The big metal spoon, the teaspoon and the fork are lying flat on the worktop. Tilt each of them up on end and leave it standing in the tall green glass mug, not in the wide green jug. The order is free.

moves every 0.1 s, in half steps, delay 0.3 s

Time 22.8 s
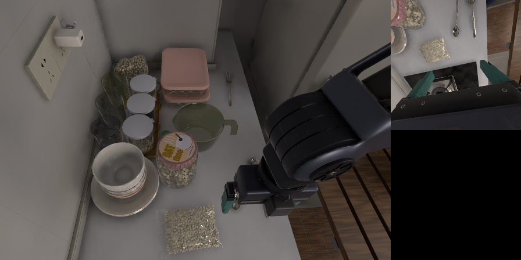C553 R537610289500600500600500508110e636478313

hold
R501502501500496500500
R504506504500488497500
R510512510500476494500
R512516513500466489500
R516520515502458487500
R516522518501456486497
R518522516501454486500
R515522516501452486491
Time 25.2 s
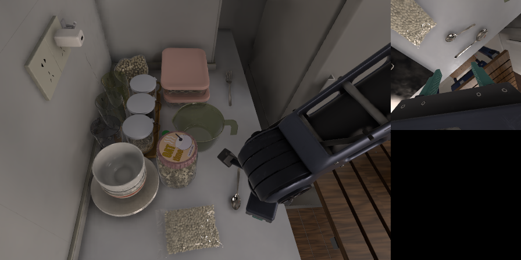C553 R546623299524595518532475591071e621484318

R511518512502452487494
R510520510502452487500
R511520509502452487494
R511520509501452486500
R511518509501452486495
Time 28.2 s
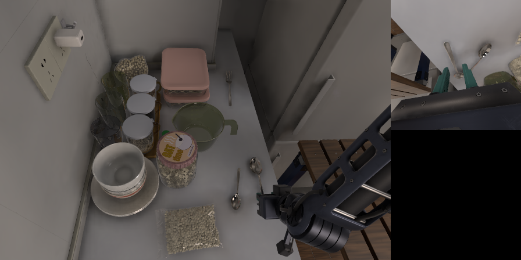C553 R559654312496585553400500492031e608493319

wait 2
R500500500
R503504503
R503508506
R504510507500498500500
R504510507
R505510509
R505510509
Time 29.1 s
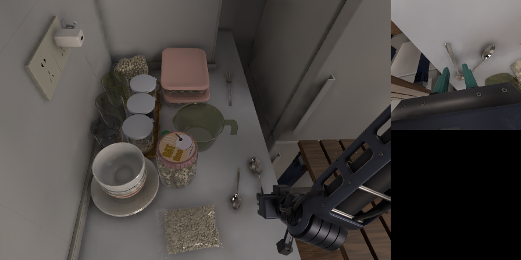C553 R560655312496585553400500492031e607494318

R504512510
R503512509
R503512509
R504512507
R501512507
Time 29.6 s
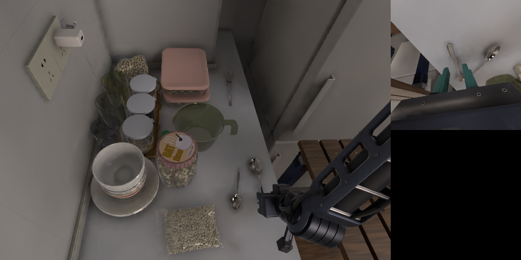C553 R561658314495585553400500491031e606495318

R501512507
R500512506
R500514506
R500514506
R500514506
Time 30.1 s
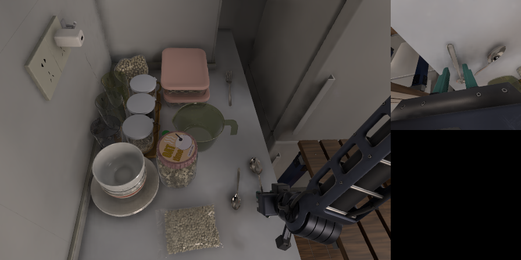C553 R561660316495585553400500491031e604496318

R500512506
R500500500
hold
hold
hold
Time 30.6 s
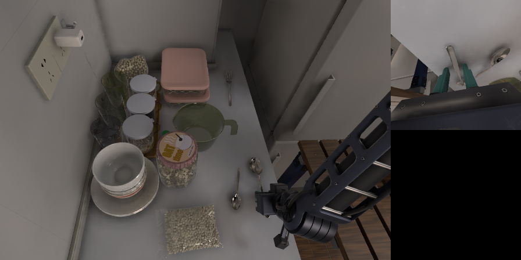C553 R561662316495585553400500491031e603498318

hold
hold
R500500500500500500469
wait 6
R500490500
R500478500
R500456500
R500438500
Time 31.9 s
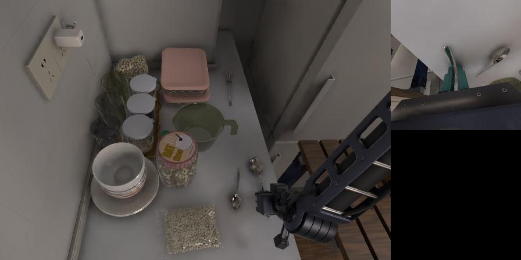C553 R561662316495585553400500491008e603498318

R500430500
R500430500
R500450500
R500472500
hold
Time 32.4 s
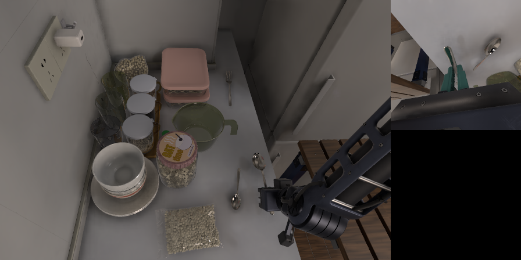C553 R561654316495585552400500491008e610492320

hold
R500498500
hold
R496492501
R483476505497504506500
R463454510493510510500
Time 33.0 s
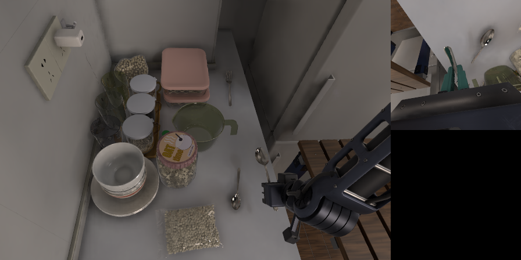C553 R561647316495585552400500491008e615488321

R441430516487518515500
R424414524482524519500
R411406528481528523500
R404404535479530525500
R395408540478532526500
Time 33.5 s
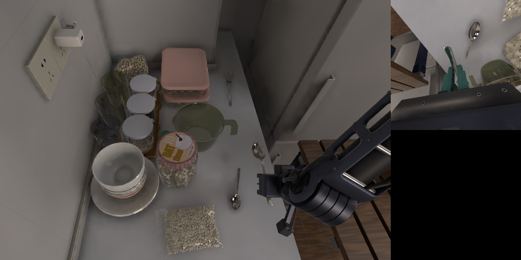C553 R555640318494587549400494498008e619486324

R392416546476534527500
R388426550475534529500
R388434552476534530500
R389442557478534529500
R393450558478534529500
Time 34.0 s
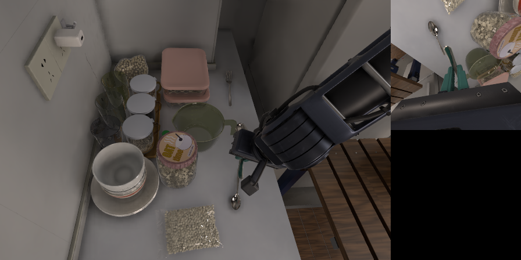C553 R535621325488592537405479522008e628481331

R394458560476532527500
R399462561475532529500
R400466563475534529500
R404468564476534530500
R407468567478534529500e479516528
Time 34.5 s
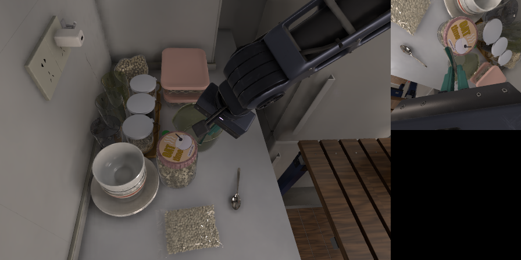C553 R513610337477594525419467548008e627482339

R410468567478534529500e479516528
R412468570476534527500e478518529
R415468570475534529500
R417470572475534529500
R419472575476534530500
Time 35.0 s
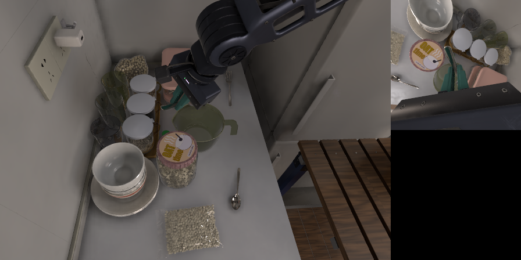C553 R493604350463591517441463571008e622485345

R422474575476534530500
R424474576476534530500
R425476578476534527500
R426476577476532527500
R426478579478534529500
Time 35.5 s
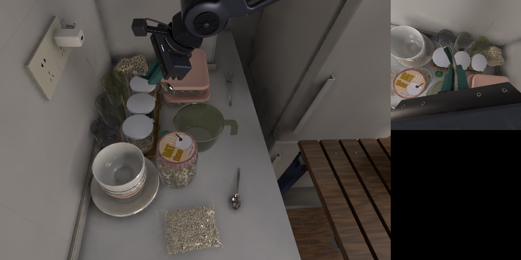C553 R476598365449585512467468589008e618489352

R428482581476534530500
R426484579476534530500
R423490582475534529500
R421494582476534527500
R418502579478532526500
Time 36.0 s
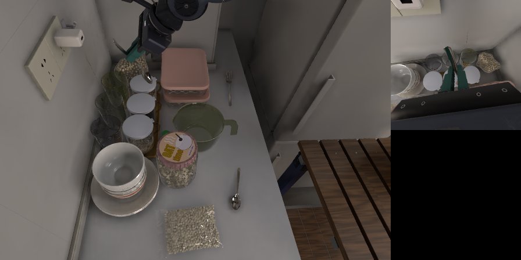C553 R460594383435574513498481598008e610496359

R418510571482528525500
R423514558487520518500
R433516540492512512500
R451516526
hold
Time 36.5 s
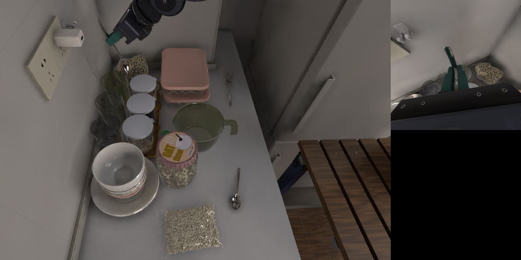C553 R445594397426565517519497598008e602505363

R488504505
R496500501
hold
hold
hold
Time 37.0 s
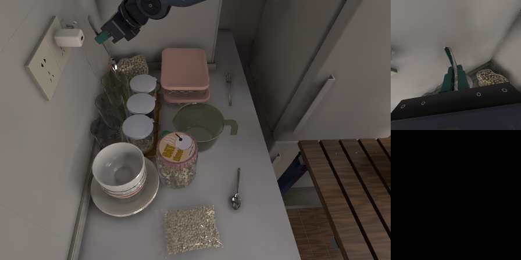C553 R437596401424563518523500597008e595512365

R490512504
R481528506
R480556508
R488580505
R494598503
R499606499
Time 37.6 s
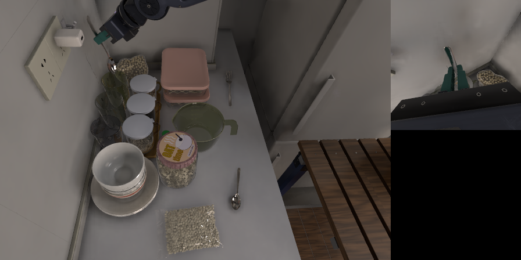C553 R436598402424563518523500597008e594514365

R499610499
R501606499
R501594501
R500574500
R500552500
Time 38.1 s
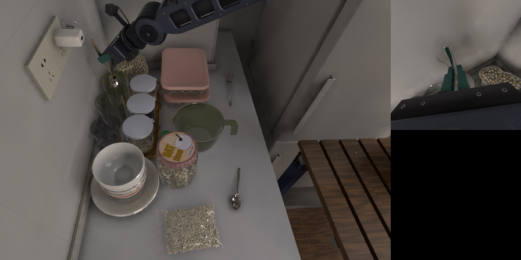C553 R434619402424563518523500597008e586524366

R500532500
hold
hold
hold
hold
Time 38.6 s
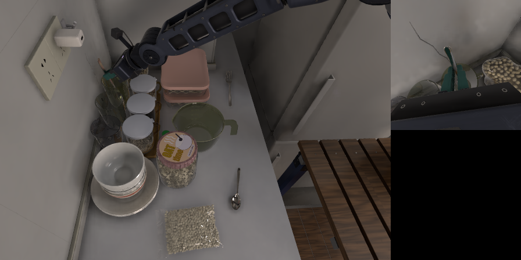C553 R434631403424563518523500597008e582529367

hold
R500500500500500500512
hold
hold
hold
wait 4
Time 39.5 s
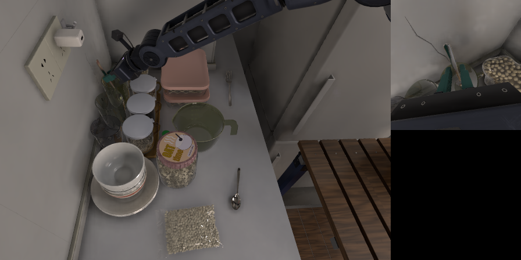C553 R434632403424563518523500597020e582530367

R516482496
R531462493
R556438481499506496500
R575428472498512489500
R588426459495520480500
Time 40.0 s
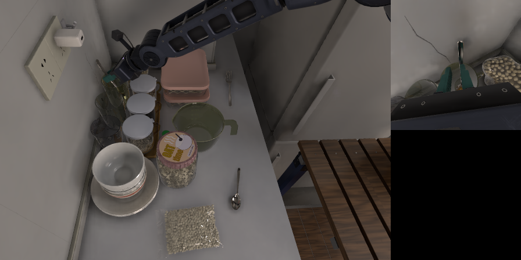C553 R434632402424563518523500597020e582529367

R597434454491528473500
R598448450488532470500
R597460446487536468503
R595476444484536468500
R590486441484538468500
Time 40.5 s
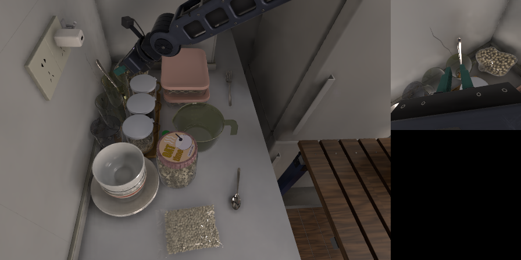C553 R449619397432569523531500595020e591512353

R588494442481538468500
R584498441481536468504
R583500442480536470500
R580500442478536471500
R579498443476536474500
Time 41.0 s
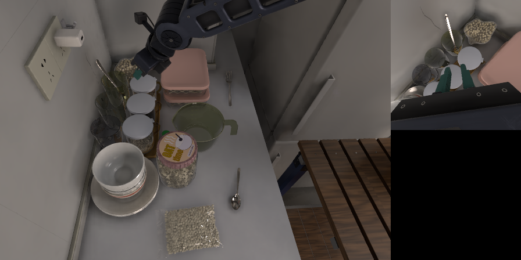C553 R468614385454584529554501584023e597502333

R577500445474536475500
R577502445474536475503
R576500446473536476500
R576500446471536478500
R576500446471536481500
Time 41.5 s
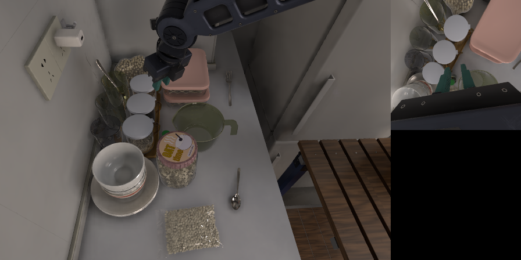C553 R484613374478595523573501568024e602498327

R576502446470536482500
R576500446468536483500
R576500446468536483500
R576500446467536485503
R577500445467536487500
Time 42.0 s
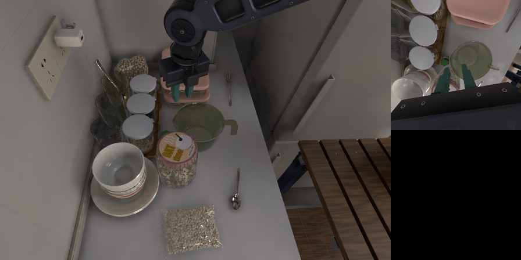C553 R499613363495600507588501548027e607494327

R576500446466536490500
R577502445465536492500
R579504443465534494500e546472514
R580512445465534494500
R580522445465534497500
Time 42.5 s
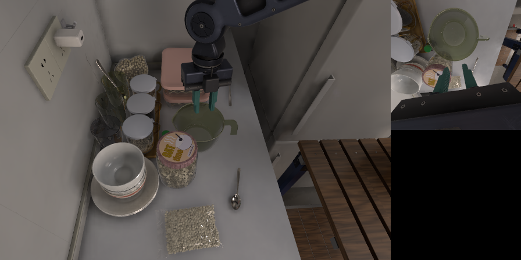C553 R515614353503599485597500524030e614489330

R577538448466536499500
R573554449465536500500
R565572456465536503500
R557588461466536504500
R546604471467534506500e464528550
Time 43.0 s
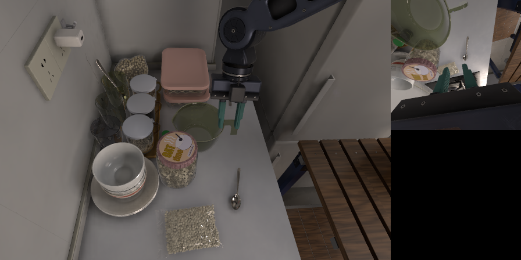C553 R531617341499592461600500499030e623483334

R538614476470532506500e446542556
R532616481477522505500e434550553
R527608485487514504500e436550543
R522588488
R514568492
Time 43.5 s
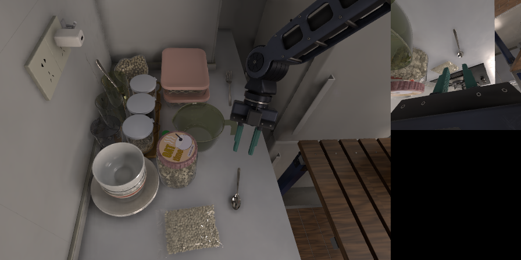C553 R542635333485580442597500475030e620486342

R509540495
hold
hold
hold
R500500500
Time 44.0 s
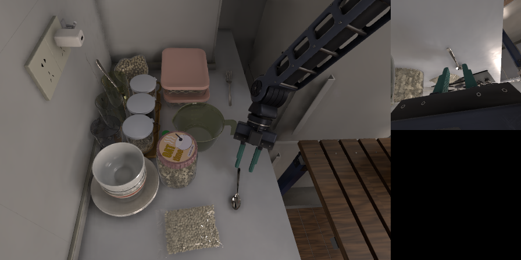C553 R546653331480576439595500469030e609495349

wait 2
R493514498500498500500
R489528497
R486542497500496500500
R487544495
R492538497
R496526498
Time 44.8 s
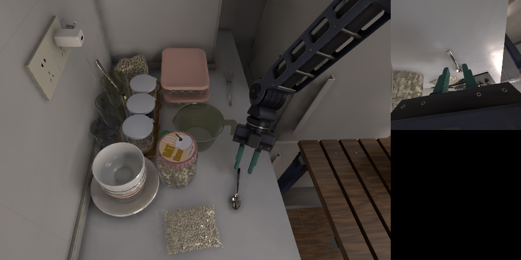C553 R545655331480577439595500470030e607496350

R497514500
hold
hold
R500500500500500500469
hold
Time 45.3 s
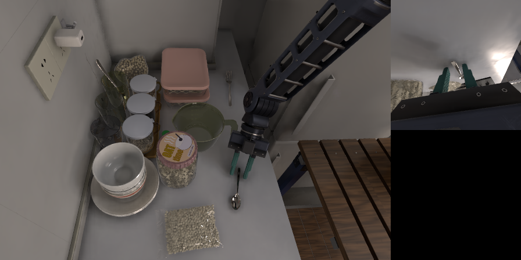C553 R544662330481577438596500471030e601502352

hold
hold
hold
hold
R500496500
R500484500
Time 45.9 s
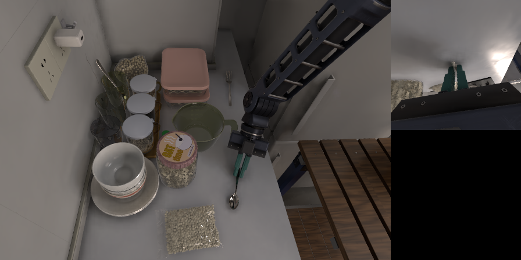C553 R543662330481576438596500471007e601502352

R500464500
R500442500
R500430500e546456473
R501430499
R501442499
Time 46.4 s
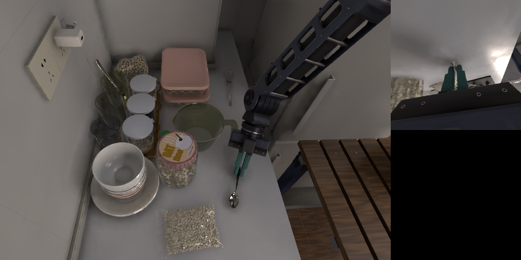C553 R543659330481577439596500471007e603500351

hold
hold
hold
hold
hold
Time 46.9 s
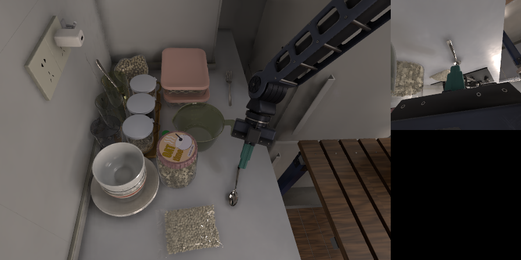C553 R544647330481577439596500471000e611493347

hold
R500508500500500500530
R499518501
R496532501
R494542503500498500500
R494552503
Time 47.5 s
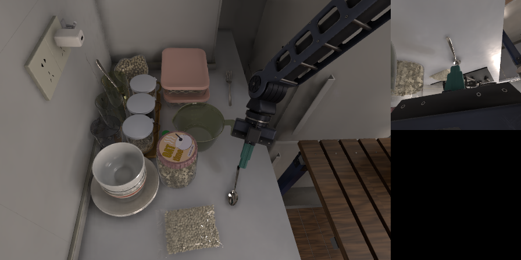C553 R544647330481577438596500471000e612492347

R494556503
R496550501
R497542500
R500528500
R500518500
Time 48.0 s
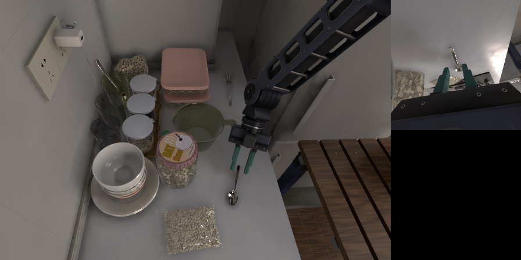C553 R543656331482577438596500472030e605498350

hold
R500504500
hold
hold
hold
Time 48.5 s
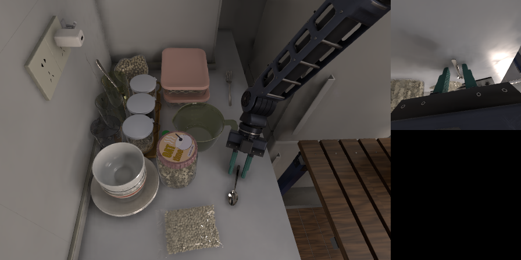C553 R542662331482576438596500472030e601502352

R500502500500500500470
hold
hold
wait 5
R500496500
R500484500
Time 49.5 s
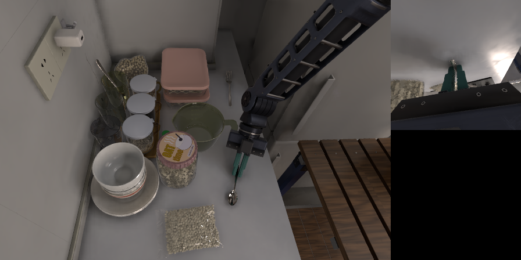C553 R542662331482576438596500472007e601502352

R500464500e522476482
R500442500
R500430500
R500428497
R501442499
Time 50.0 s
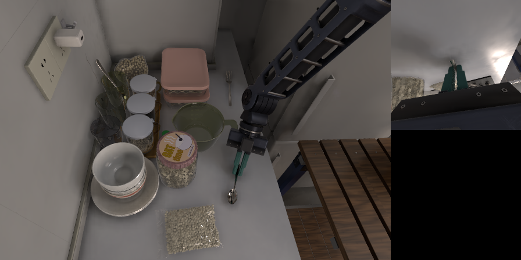C553 R542659331482577438596500472007e602501352

hold
R500484500
hold
hold
hold
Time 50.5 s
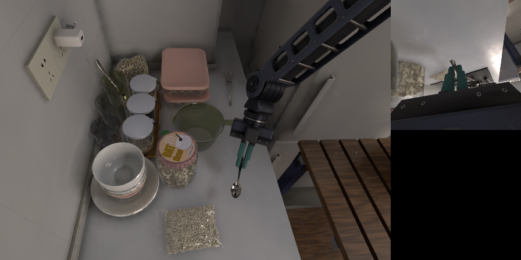C553 R543648331482577438596500472007e611493348

R490480507504496499500
R481458515509490497500
R465426524514482498500
R455404531519476496500e533470456
R441390539523470495500e529474452
R432388547527468497500e519482455
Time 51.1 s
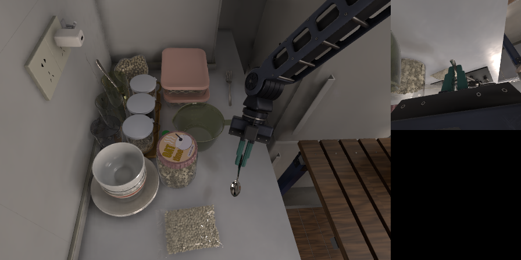C553 R541645332483578439596500474007e612492346

R422394554530466497500
R414402558530464500500
R406416563531462501500
R403428569531462501500
R401442567532462503500
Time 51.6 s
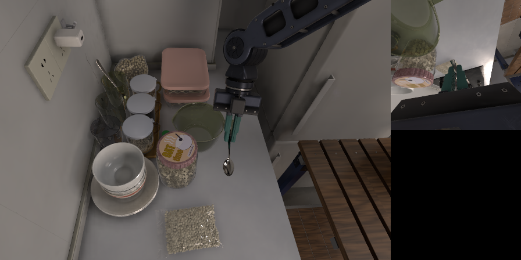C553 R529624340496587450600501493007e617487338

R401456567532462505500
R403466563532460508500
R403472560532460511500e448540485
R407474556532460511500
R409476555531462512500
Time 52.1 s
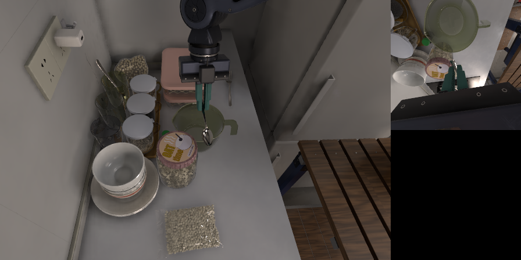C553 R510609353506595471598500520007e610492335

R413478553531462515500
R416478551529460517500
R419480548528460518500
R420480549526460519500
R423480549526460522500
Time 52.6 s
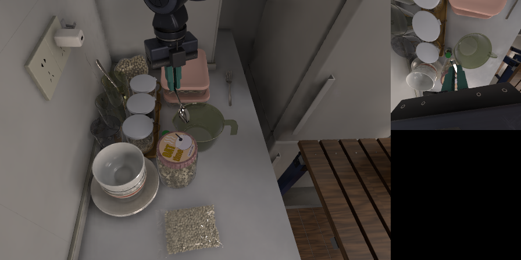C553 R491604365503600494589500547007e600500333

R426482550525460524500
R429480550523460525500
R430482551522460526500
R431484555520460528500
R431486558519460529500
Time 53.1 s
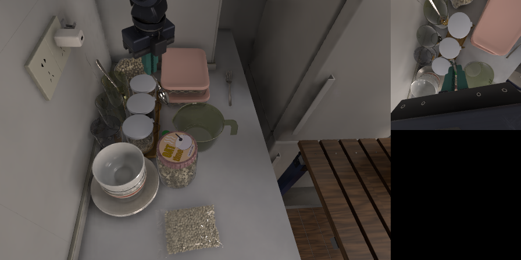C553 R475600375489599512572500569007e596504334

R428492558516460529500
R427498560514462530500
R421506562514462530500
R416512562512462530500
R413522559509466527500
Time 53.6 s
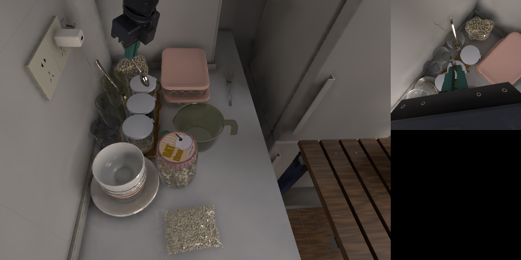C553 R461597386467592519550500587007e595506340

R416528553506474521500
R429528541504484516500
R444524530
R465516519
hold
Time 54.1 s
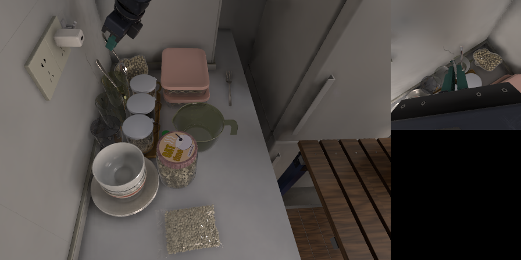C553 R444600398446583515527500596007e590514355

hold
hold
hold
hold
R500518500
